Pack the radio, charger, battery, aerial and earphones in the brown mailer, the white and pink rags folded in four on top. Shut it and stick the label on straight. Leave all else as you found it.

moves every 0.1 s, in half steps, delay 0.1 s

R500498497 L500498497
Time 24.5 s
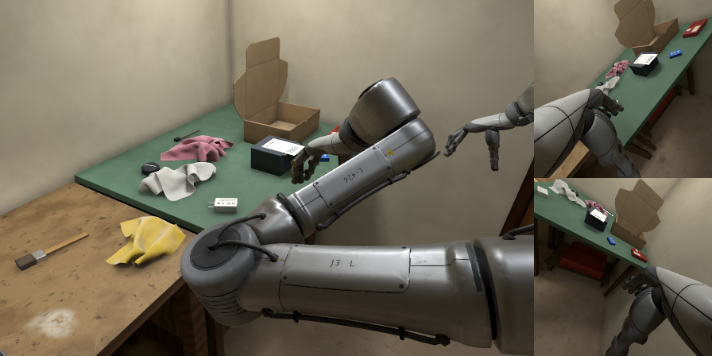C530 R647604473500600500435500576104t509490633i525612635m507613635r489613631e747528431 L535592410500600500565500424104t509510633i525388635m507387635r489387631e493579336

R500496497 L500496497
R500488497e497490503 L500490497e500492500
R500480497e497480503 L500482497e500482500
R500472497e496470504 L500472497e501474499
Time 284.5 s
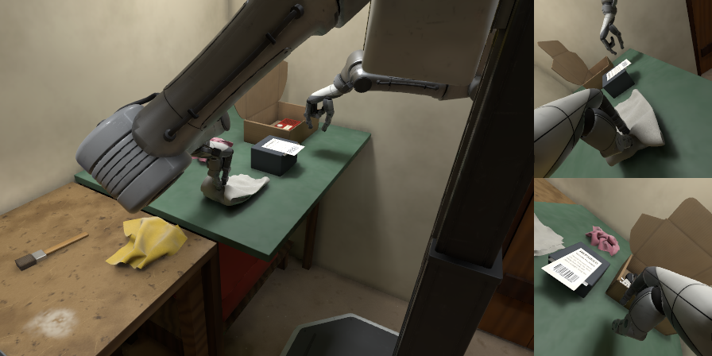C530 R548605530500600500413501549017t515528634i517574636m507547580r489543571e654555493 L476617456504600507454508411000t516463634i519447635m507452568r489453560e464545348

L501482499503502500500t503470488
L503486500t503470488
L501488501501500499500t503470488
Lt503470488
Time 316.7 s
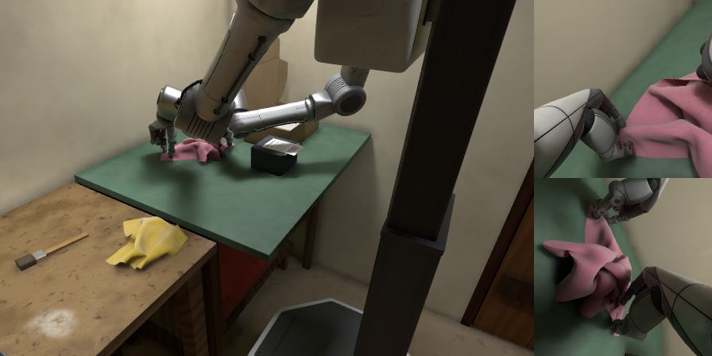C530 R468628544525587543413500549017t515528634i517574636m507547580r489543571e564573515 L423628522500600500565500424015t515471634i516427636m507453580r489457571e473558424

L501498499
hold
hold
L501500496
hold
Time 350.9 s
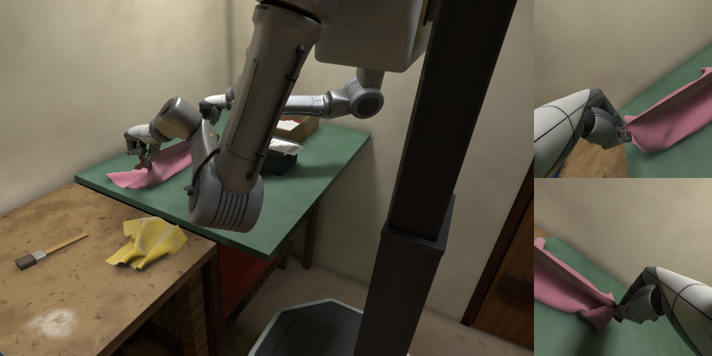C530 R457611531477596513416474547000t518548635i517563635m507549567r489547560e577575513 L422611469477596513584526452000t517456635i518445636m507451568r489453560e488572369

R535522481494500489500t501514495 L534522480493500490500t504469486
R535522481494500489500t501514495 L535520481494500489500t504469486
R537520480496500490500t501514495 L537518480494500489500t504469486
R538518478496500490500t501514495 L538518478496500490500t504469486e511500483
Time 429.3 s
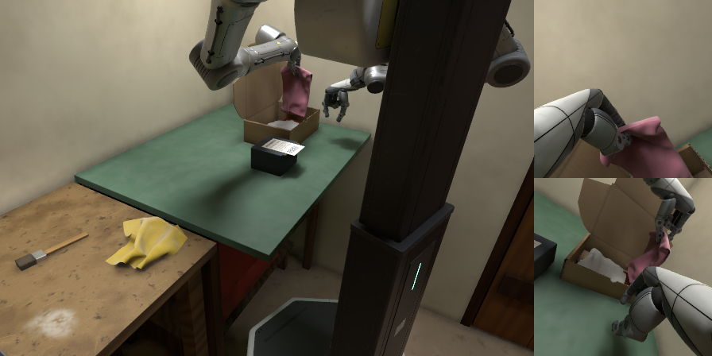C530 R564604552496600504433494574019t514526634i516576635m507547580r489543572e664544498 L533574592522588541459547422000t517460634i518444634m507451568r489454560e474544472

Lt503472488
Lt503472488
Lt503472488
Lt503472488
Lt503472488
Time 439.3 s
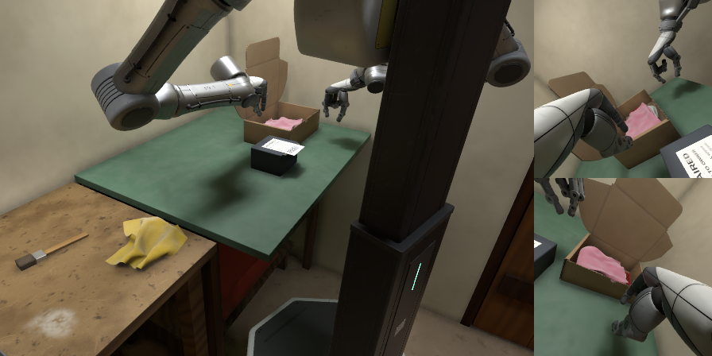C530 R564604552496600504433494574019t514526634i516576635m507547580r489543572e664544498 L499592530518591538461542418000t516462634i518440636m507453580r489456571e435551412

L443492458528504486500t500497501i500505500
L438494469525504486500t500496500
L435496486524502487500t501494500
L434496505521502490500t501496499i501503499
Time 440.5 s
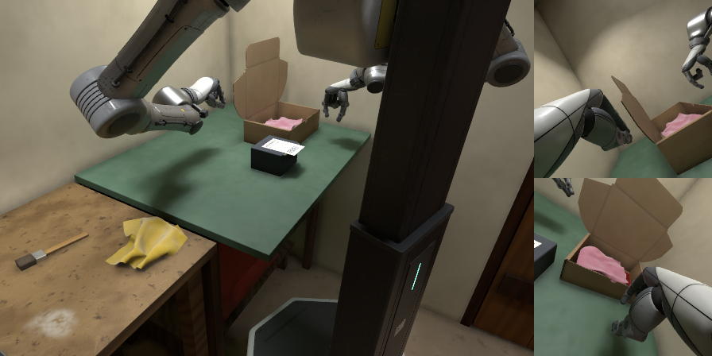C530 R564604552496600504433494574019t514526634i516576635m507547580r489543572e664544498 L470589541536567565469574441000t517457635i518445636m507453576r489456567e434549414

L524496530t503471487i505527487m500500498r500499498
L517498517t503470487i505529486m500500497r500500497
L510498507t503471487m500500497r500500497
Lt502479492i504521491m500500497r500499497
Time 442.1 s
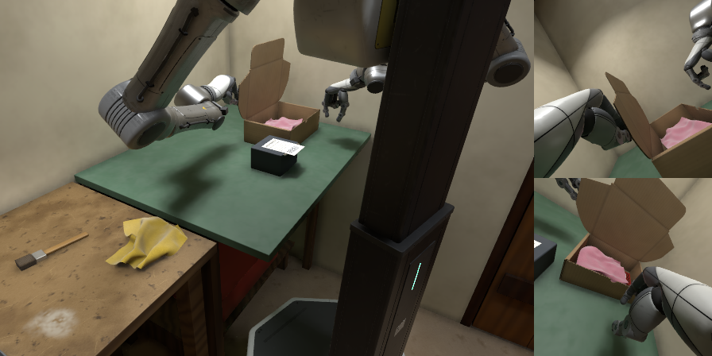C530 R564604552496600504433494574019t514526634i516576635m507547580r489543572e664544498 L481589544532567567471575440000t517456635i519446635m507452571r489455564e444558412

L528500491500492500500t502485495i501514495m500501505r500501504
L530502493500492500500t503471487i505528486m500500501r500500501
L528502494501492501500t502480492i503520492m500500497r500499497
L528500497501494501500t502485494i503515494
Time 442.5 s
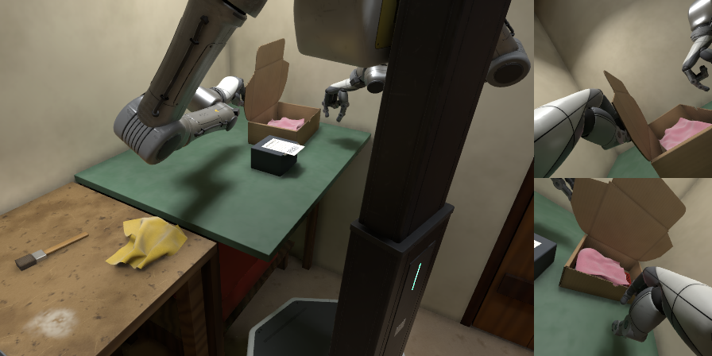C530 R564604552496600504433494574019t514526634i516576635m507547580r489543572e664544498 L487590543528567569475574438000t518455635i518445635m507453575r489456566e453564409

L523498500500494500500t501486495i501514495m500500497r500499497
L518500501500494500500t500499500i497500500m500500501r500500501
L514498500m500500504r500501504
L508498497500498500500t501488496i501509497m500500505r500502505
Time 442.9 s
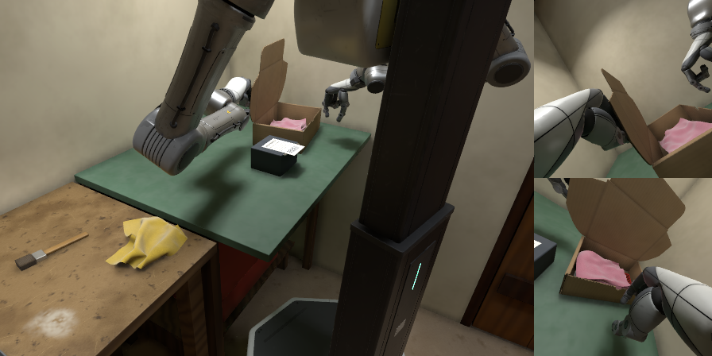C530 R564604552496600504433494574019t514526634i516576635m507547580r489543572e664544498 L491590544525567570477574437000t517457635i518446635m507453571r489455563e458567408

Lt502485495i503513495m500500501r500501501
Lt501490497i501509497m500500498r500499498
Lt501490497i501509497r500499497
Lt501488496i501511496m500500497r500499498
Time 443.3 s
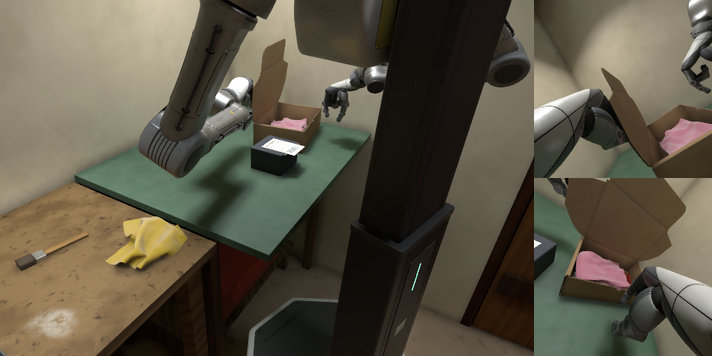C530 R564604552496600504433494574019t514526634i516576635m507547580r489543572e664544498 L492590544525567570477574437000t517456635i518444636m507453574r489455566e460568408

Lt501491497i502509497r500500498
Lt501492497i501508497m500500499r500500499
Lt501490497i501509497m500500501
Lt501489496i501510496m500499500
Lt501486495i502513495m500499499r500499499
L497500497t501489496i502511496m500499498 B499499500
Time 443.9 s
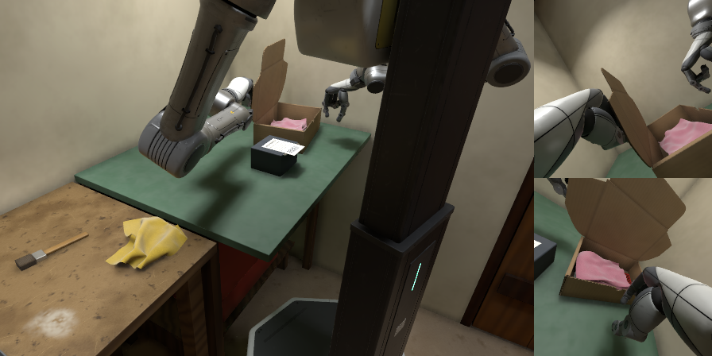C530 R564604552496600504433494574019t514526634i516576635m507547580r489543572e664544498 L492590544525567570477574437000t517456635i518445636m507452572r489455564e460568408

L491500497t501486495i502514495m500500498r500499498 B497497499
L489498497t501486495m500500498 B496496499
R503498497 L486496497t501487495i502513495m500500498 B495495499
L482498496t501491497i502508497m500500499 B494494499
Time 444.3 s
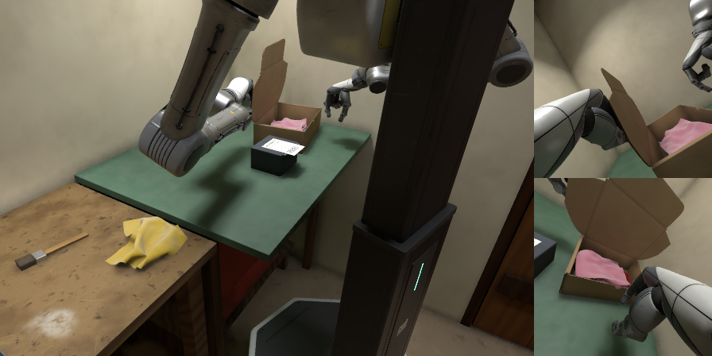C530 R567604552496600504433494574019t514526634i516576635m507547580r489543572e667544498 L492590544525567570477574437000t517456635i518445635m507452569r489454562e460567408

L477500495500498500500t500499500i500499500m500501503r500501502 B493493499
L475500495i500499501m500501506r500502505 B492492498
L473498496m500501508r500502507 B491491498
L470498496m500500507r500501506 B491490498
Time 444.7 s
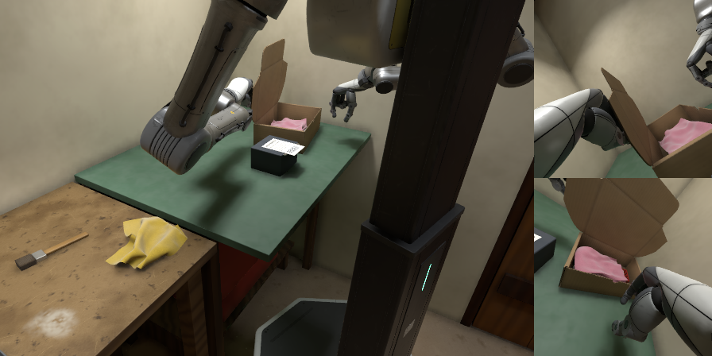C530 R572604552496600504433494574019t514526634i516576635m507547580r489543572e672544497 L492590543525567570478574437000t517458635i518444636m507453575r489456566e462565408

L467498496501498501500t503476491i504522491m500500501r500500501 B490489498
L466498497t503472488i505527488m500500497r500500497 B489489498
L466498497t503476490i505523490 B489489498
L465498496t500499499i500499500m500500497r500499497 B489488497
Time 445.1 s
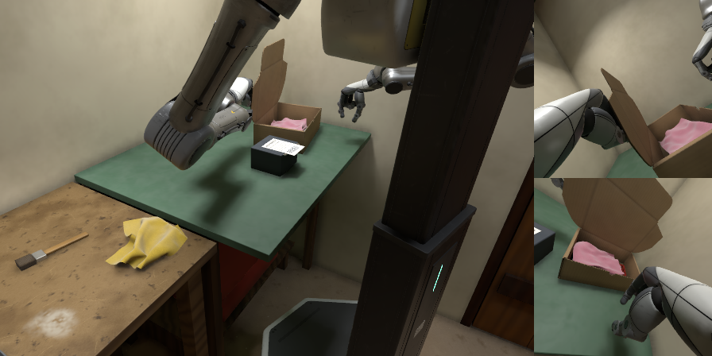C530 R579604552496600504434494575019t514526634i516576635m507547580r489543572e677544496 L492590543524567570477574437000t517456635i518446635m507453575r489456566e463564408

L463498495500498500500i500499500m500500501r500500501 B489488497
L465498496t502481492i503519492m500500502r500500502 B489489498
L467498496t504470486i506530485m500500499r500500499 B489489498
L469498495t503470486m500500497r500499497 B490489498
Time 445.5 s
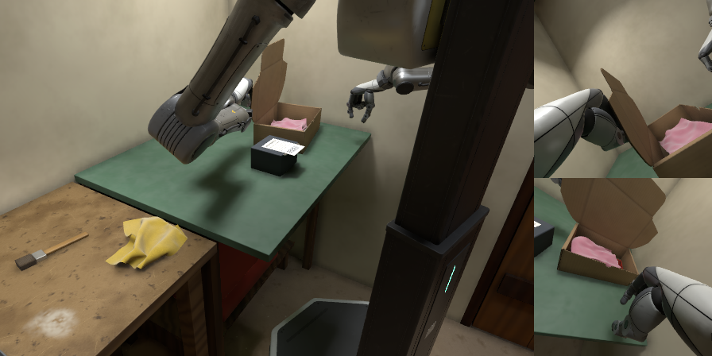C530 R588604551496600504434494575019t514526634i516576635m507547580r489543572e687544495 L492590544525567570477574437000t518455634i520445636m507453575r489456566e466560408

L469500495500498500500t504471487 B490490498
L470500496t503471487m500500497r500499497 B491491498
L473498496t503471487m500500497r500499497 B492492498
L476498496t503471487m500500497 B492492498
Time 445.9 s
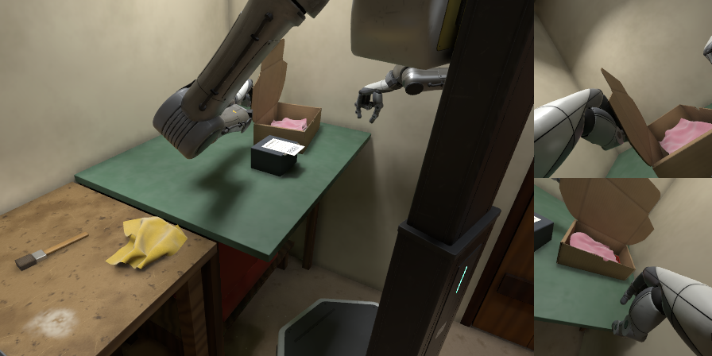C530 R594604551496600504435494575019t514526634i516576635m507547580r489543572e693544494 L492590543525567570478574437000t518455634i518445635m507453571r489454562e468557409

L480498497t503472487i505528486m500499498r500499498 B493493498
L486498497t503474488i505526487 B495495499
L487498499t502477490i504523489m500499499 B496496499
L489498497t501485494i502516494 B497497499
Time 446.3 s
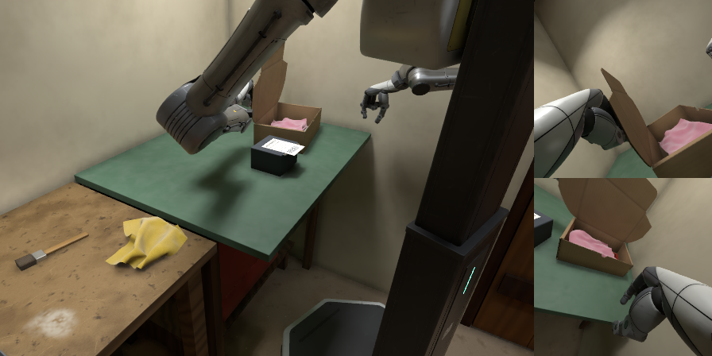C530 R598604551496600504435494576019t514526634i516576635m507547580r489543572e696544493 L492590543525567570477574437000t518455634i518445636m507452569r489454560e470555409

Lt502482493i503518492r500500501
Lt502479492i504521491
Lt500499500i500500501m500500502r500501502
Lm500501506r500502505
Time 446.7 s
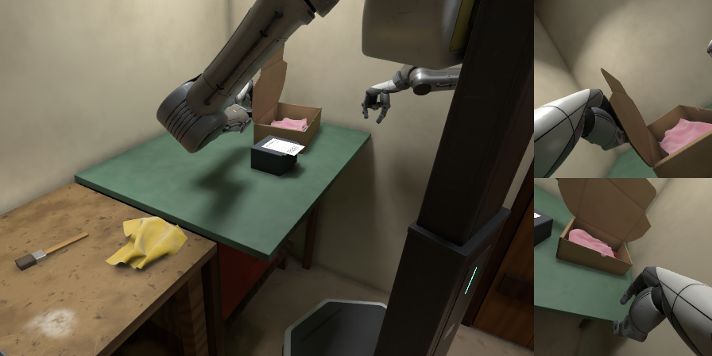C530 R599604551496600504435494576019t514526634i516576635m507547580r489543572e697544493 L492590543525567570477574437000t517457635i518446635m507452568r489454561e470555409

L500498497t500495499i500502500m500501508r500502507
Lt502483494i503515494m500501505r500501504
Lt502479492i503519492m500500501r500500501
Lt503477490i504522490m500500497r500499497
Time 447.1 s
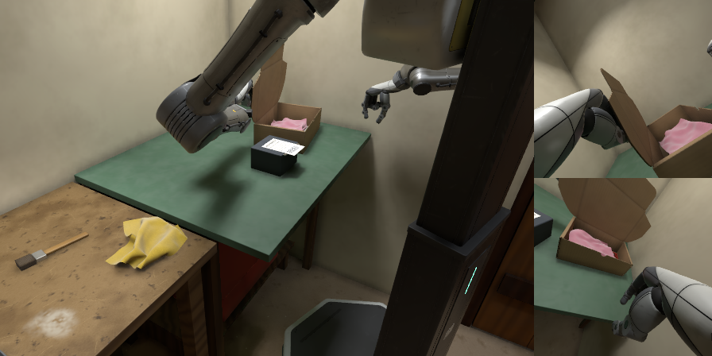C530 R599604551496600504435494576019t514526634i516576635m507547580r489543572e697544493 L492590543525567570477574437000t518455635i521444636m507453575r489456567e470555409

Lt503476489i502525488
Lt503475489i502526488m500500497r500499497
Lt503473487i505528486m500500497r500499497
Lt503475489i505525488
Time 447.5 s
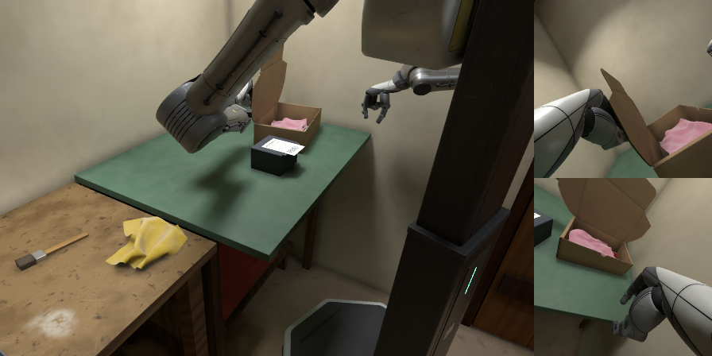C530 R599604551496600504435494576019t514526634i516576635m507547580r489543572e697544493 L492590543525567570477574437000t518455634i518445636m507453572r489455564e470555409

Rt499496501i500506501m500501505r500500501 Lt502484494i503516494m500499498r500500499
Rt497484502i500519502m499507526r500498516 Lt502477490i504522490m500499500
Rt496473501i504526501m498532548r499512543 Lt503477491m500499500
Rt496472498i505530498m498555548r498544557 Lt501488496i497511496m500500501r500500501
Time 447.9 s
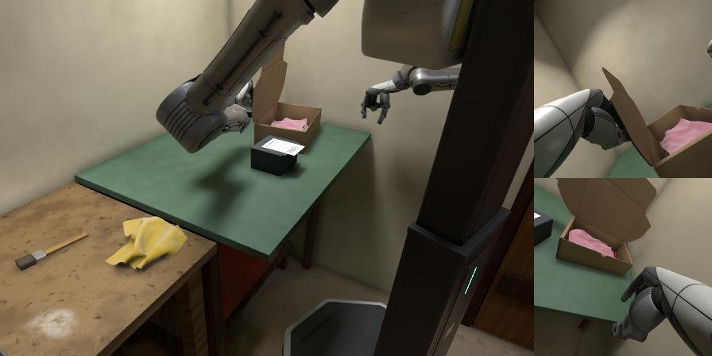C530 R599604551496600504435494576045t512512636i517593638m505553606r489541590e697544493 L492590543525567570477574437000t518455635i520445636m507452570r489454562e470555409

Rt497478497i506520498m499552529r498571542 Lt502483494i501516494m500500501r500501502
Ri505510498m503531508r501553519 Lt501487496i501512496m500501502
Rm502518501r501530500 Lt500499499i499500500m500501504r500501503
Ri502501500m502510500r501510498 Lm500501506r500501505
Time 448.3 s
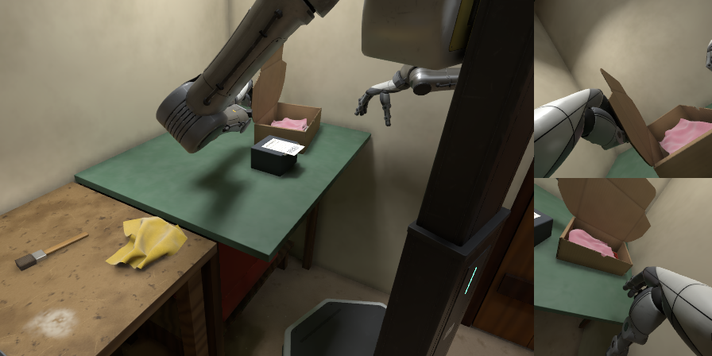C530 R599604551496600504435494576103t509490633i524612635m506606635r488607633e697544493 L492590543525567570477574437000t517457635i518446635m507453572r489455564e470555409

Lm500500506r500501505
Lt504469486i506529486m500500501r500500501
R499498499 Lt504468486i506530485m500500497r500500497
R489494503 Lt504470487
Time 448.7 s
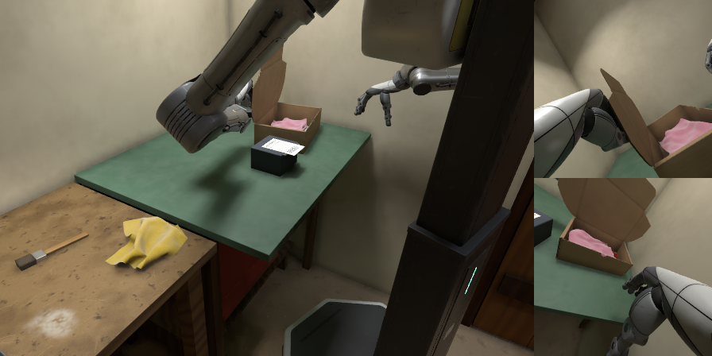C530 R599604551496600504435494576104t509490633i525613635m507612636r488613631e697544493 L492590543525567570477574437000t517456634i518446635m507453576r489456567e470555409

R472486509500498503500 Lt502481493i503517493m500500497r500500497
R452476515501496507500 Lt502482493i503516493m500500497r500499498
R434464522500494508500 Lt502484494i503514494m500499498
R418454523500492508500e455518574 Lt502480492i503519492
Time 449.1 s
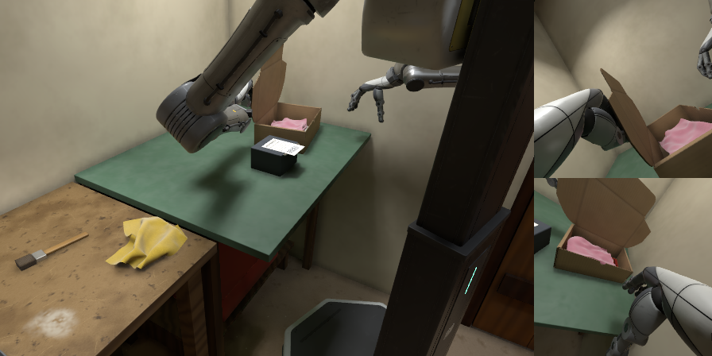C530 R588599554492600504433492574104t509490633i525613635m507612635r488613631e691548501 L492590543525567570477574437000t518455634i520445636m507453572r489455564e470555409

R405442525501490510500e444518585 Lt503471486i504529485m500499498r500499499
R397432525503488511500e436516591 Lt504471487m500499498r500499498
R393422521503486511500e427510597 Lt503475489i504525488m500499497r500499498
R393412515501486510500e420500601 Lt503474489i505526488
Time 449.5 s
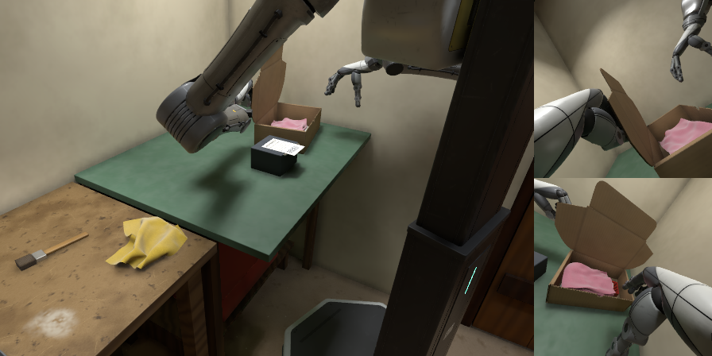C530 R569587559485599504429486569104t509490633i525613635m507612635r488613631e682551515 L492590543525567570477574437000t518455634i518445635m507452570r489454562e470555409

R395406509503484508500e415490601 Lt503475489i505525488m500500499
R401404504506482506500e413482597 Lt503478491i504522490
R411404496507482504500e414472593 Lt500496499i500502499m500501503r500501502
R501498499500500500500 Lt502481493i503518493m500501504r500501503
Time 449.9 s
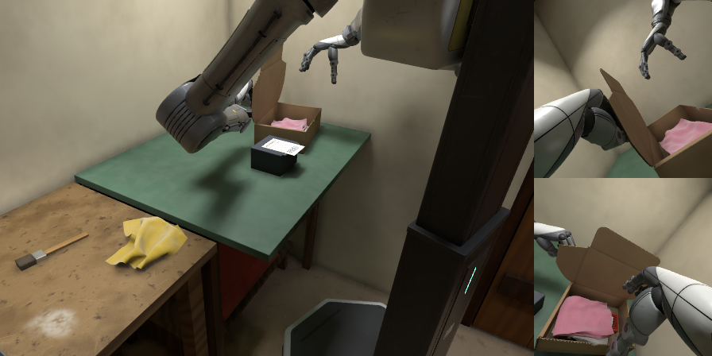C530 R549570561481598505423482561104t509490633i525613635m507613635r488613631e664549536 L492590543525567570477575437000t517456635i518445636m507452569r489454562e470555409

Lt503473488i505526487m500501502r500501502
Lt503473488i505527487m500500499r500500499
Lt501489496i501511496m500500499r500500499
Lt503477490i504522490
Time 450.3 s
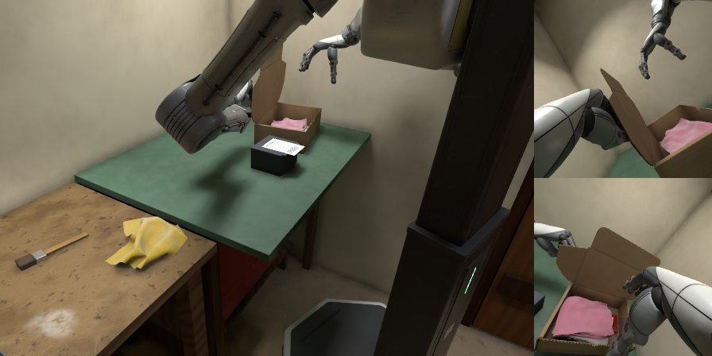C530 R548570561481598505423482561104t509490633i525613635m507613635r488613631e663549536 L492590543525567570477574437000t518455635i519445636m507452570r489455563e470555409

Lt503477490
Lt503477491
Lt503476490i505524489m500500499r500499499
Lt503477490i505523489
Lt502479491i504520491
Re491514489 Lt502478491i504521491
Re478540462 Lt503474489i505526488
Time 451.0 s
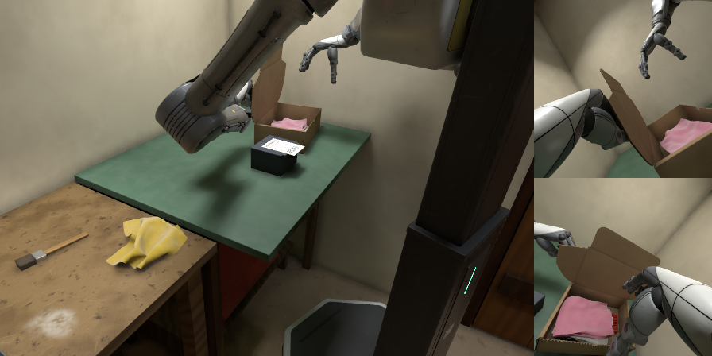C530 R549570561481598505423482561104t509490633i525613635m507613635r488613631e663549536 L492590543525567570477574437000t518455634i518445636m507452570r489454562e470555409

Re466558444 Lt503475489m500499499
Re459562437 Lt502482493i504519492m500499500
Re451558435 Lt501491497i501509497m500500502r500501501
Re444554434 Lt501488496i502511496m500501503r500501502
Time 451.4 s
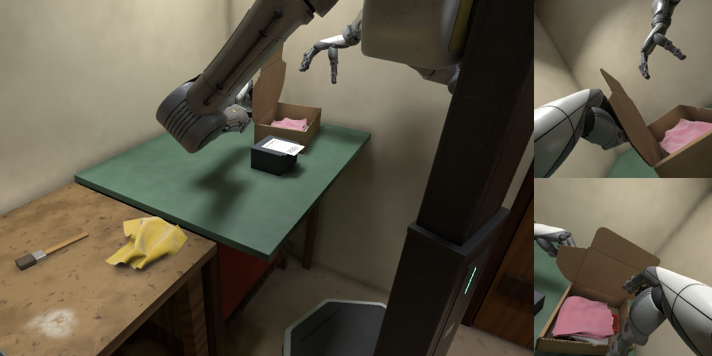C530 R549570561480598504423482561104t509490633i525613635m507613635r488613631e655563522 L492590543525567570477574437000t517455635i518445636m507452570r489454562e470555409

Re439548434 Lt502480492i503519492
Re446538444 Lt502480492
Lt502480492i503520492m500500499
Lt502479492i501520491r500500499
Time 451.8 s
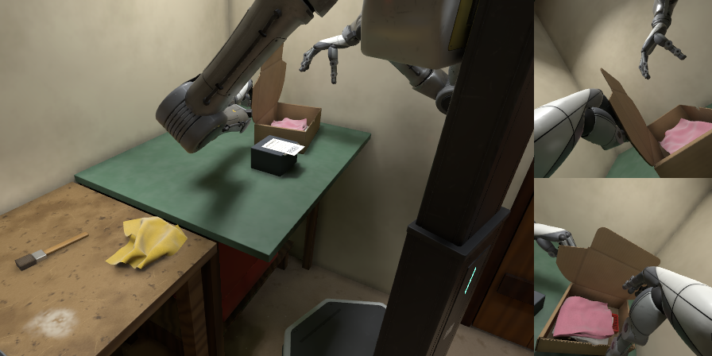C530 R549570561480598504423482561104t509490633i525613635m507613635r488613631e646571510 L492590543525567570477574437000t518455634i521445636m507453572r489455564e470555409

Lt501484494i500516493
Lt500499500i499500500m500500503r500501502
Lt502478491i504520491
Lt503475489i505524489m500500501r500500501
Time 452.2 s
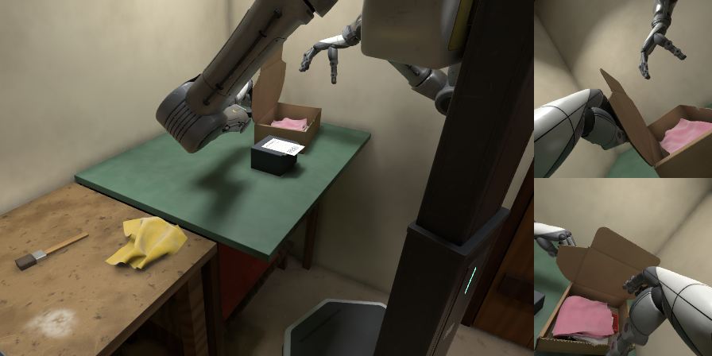C530 R549570561481598505423482561104t509490633i525613635m507613635r488613631e645571511 L492590543525567570477574437000t517456635i518444636m507453573r489456565e470555409

R499496499t501505501i500497501m500498500r500497500 Lt502478491i504522491m500500498r500499498
R494494500t501508501i500493501m500494500r500494500 Lt503476490i505524489m500500497
R487490499503498500500t502511501i500490501m500491500r500491500 Lt502478491i504523490m500499497r500499498
R482482499t502511500i500490500m500489500r500490500 Lt501488496i502512496m500500499
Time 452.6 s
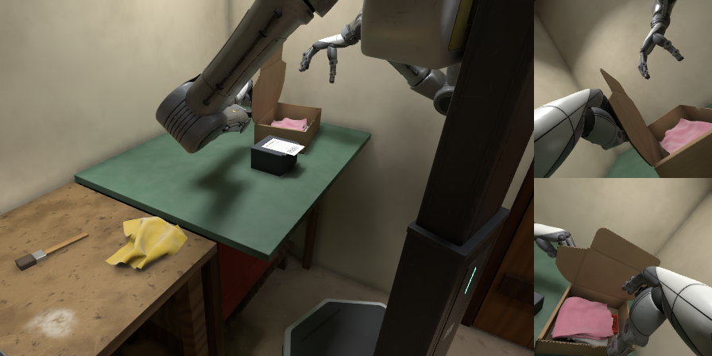C530 R548569562481598505422482560096t510496634i525607636m507609635r488609631e645570511 L492590543525567570477574437000t518455635i518445635m507453571r489455563e470555409

R476478499504498499500t502510500i500491499m500489500r500489500 Lt501487495i502512495m500500501r500500501
R467474499504496499500t502509500i500491500m500489500r500489500 Lt501489496i501510496m500501502r500501502
R463472500504496499500t502510500i500490500m500489500r500489500 Lt501485495i502514495m500500503
R465470502504496499500t502511500i500490500m500489500r500489500 Lt503472487i505528486m500499500r499500500
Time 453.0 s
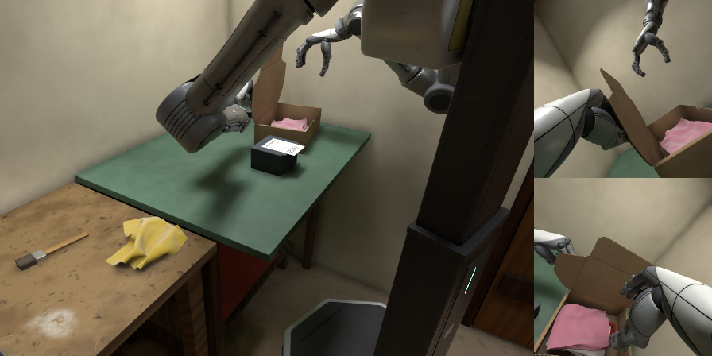C530 R540564562482598508421480558067t512510634i525593636m507593635r488594631e636570518 L492590543525567570477574437000t518455635i518444636m507453572r489455564e470555409

R466470500504496499500t502510500i500490500m500489500r500489500 Lt504471487i506529486m500499498r500499498
R466468500506496500500t500503500i500495500m500495500r500495500 Lt502479491i504522490
R467466499506496500500t500502500i500496500m500495500r500495500 Lt502478491i504523490m500500498
R469466497504496499500t500499500i500499500m500499500 Lt502478491i504522490
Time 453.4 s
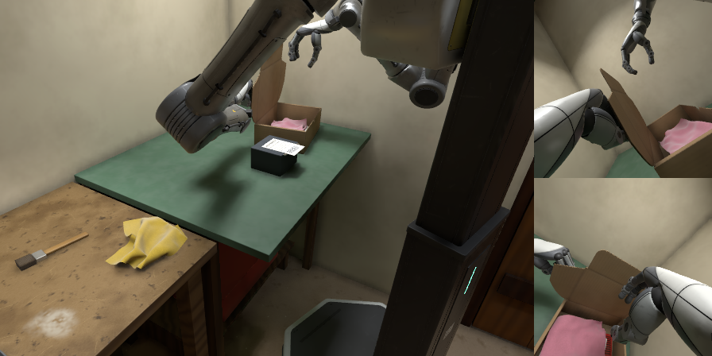C530 R533557563482598511419479555050t513517634i525584636m507584635r489584631e628568524 L492590543525567570477574437000t518455634i518445636m507452570r489454563e470555409

R469466497501494499500t500508499i500494499m500497499 Lt503478491
R470464499500492500500t500501500i500498500m500499500 Lt502482493i503518492
R472462497500492500500t500503500i500498500m500498500 Lt503479491i504522490m500500501
R473462496501492501500t500499500m500500501 Lt502476490i504524489m500500501
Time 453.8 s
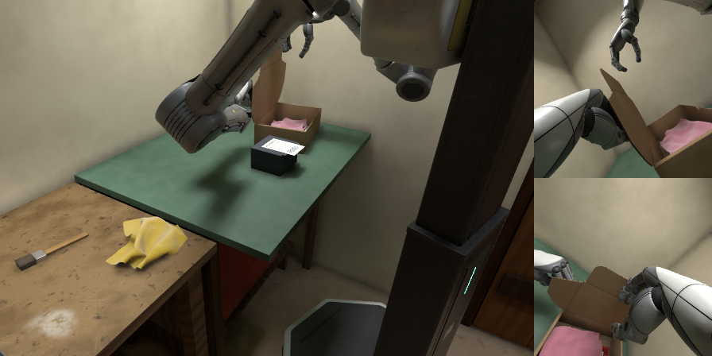C530 R526551563483598511416479551044t514521634i525581635m507582635r489582631e621565529 L492590543525567570477574437000t518455635i518445636m507452570r489454562e470555409

R473462496501492501500 Lt503474488i505526487m500500499r500500499
R475462497500492500500 Lt503475489i505526488
R472466497499490501500 Lt502476490i504525489
R463478500499488501500m500500499 Lt503475489i505525488
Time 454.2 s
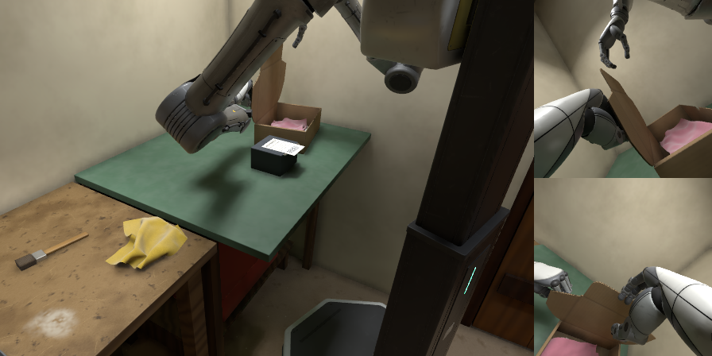C530 R520543562482598510413479545044t514521634i525581636m507582636r489582631e613561535 L492590543525567570477574437000t518454634i518444636m507452569r489454562e470555409

R460490503500488500500 Lt502482493i503519492
R463500503500488500500 Lt501491497i501509497m500501503r500501502
R470504502501490501500 Lt502480492i503520492
R479504502501492501500 Lt502480492m500500502
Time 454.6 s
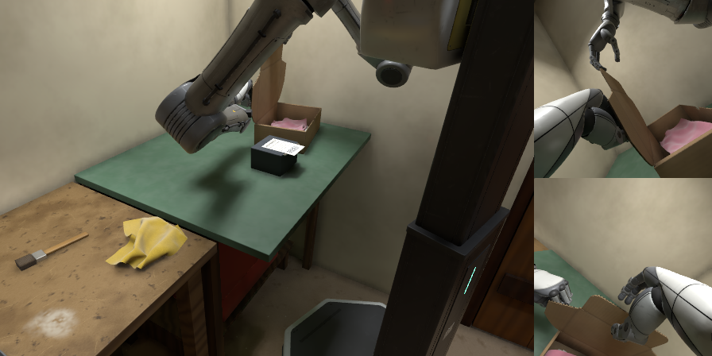C530 R511542563481598508409480537044t514521634i525581636m507582635r489582631e607557539 L492590543525567570477574437000t518455635i518444636m507452570r489455562e470555409

R489502500 Lt501487495i502513495
R496500499499498501500 Lt500499500i498500500m500500503r500500503
Lt501489496i500510496m500501505r500501504
Lt503476490i504524489m500500502r500500502
